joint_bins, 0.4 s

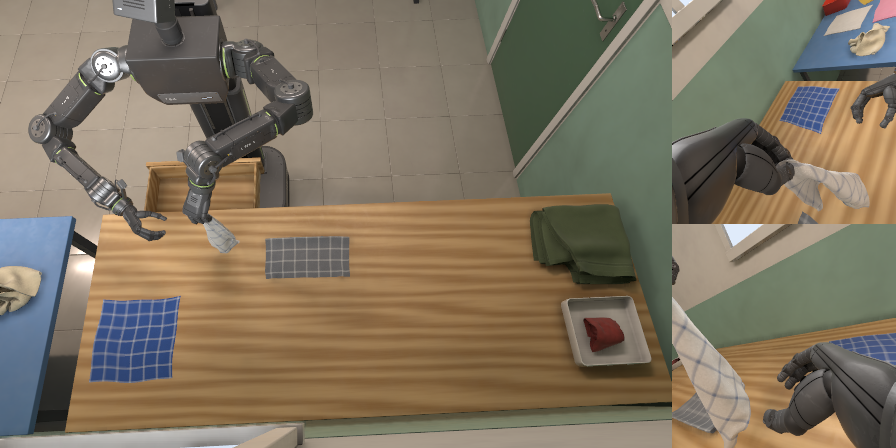R joints 42 56 -58 110 72 -21 61, 527 -90 967, -1 88 -47, 100 3 3, 34, tips 12 16 104, 18 63 105, 3 62 105, -11 63 102, -23 65 92. L joints 113 34 -95 85 101 -71 24, 570 88 1152, -16 1 -99, -85 50 15, 0, tips 13 -39 102, 18 -46 105, 3 -46 104, -11 -43 103, -23 -44 92. Torso joints 723. Base. Camera 1063 432 2217, -38 2 -92, 5 100 0

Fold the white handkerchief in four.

128 128 128 128 128 128 128 109 128 128 128 128 128 128 128 128 128 128 128 128 128 128 128 137 109 108 97 165 115 62 0 128 128 128 128 128 128 128 128 128 128 128 128 128 128 128 129 128 128 128
